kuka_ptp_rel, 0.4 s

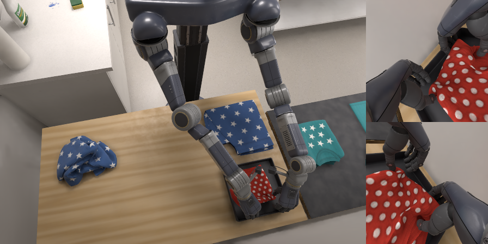R joints -19 69 -43 8 46 -38 -3, 699 72 832, -3 4 -100, 90 43 -1, 44, tips 15 17 125, 21 76 125, 4 76 125, -13 77 122, -28 79 109. L joints 15 56 -33 34 42 -52 -23, 710 198 838, -2 -4 -100, -94 35 0, 27, tips 14 -26 125, 21 -68 125, 4 -68 125, -13 -68 122, -28 -70 109. Torso joints 610. Base. Camera 682 -234 1852, -39 10 -92, 22 97 1

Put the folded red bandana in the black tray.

R: PTP_REL {A1 -1.72, A2 2.13, A3 1.64, A4 -5.23, A5 1.79, A6 1.51, A7 -3.52}
L: PTP_REL {A1 -0.05, A2 0.19, A3 0.02, A4 0.01, A5 -0.03, A6 -0.17, A7 0.12}
L: GRIP(27.1)
